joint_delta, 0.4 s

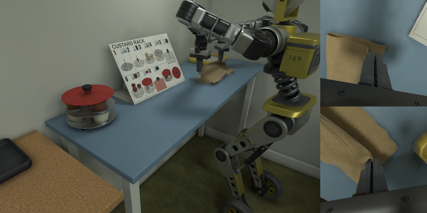R joints 93 41 -94 103 -89 87 -3, 442 -160 71, 0 0 -100, 90 -44 0, 2. L joints 117 29 -123 110 -72 64 -7, 404 106 76, 1 -3 -100, 97 23 0, 2. Torso joints 351. Base. Camera -348 1077 463, 66 -59 -46, -66 -75 0

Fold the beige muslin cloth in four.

R474484489467478476531498 L466483483470476484508503 B500500500
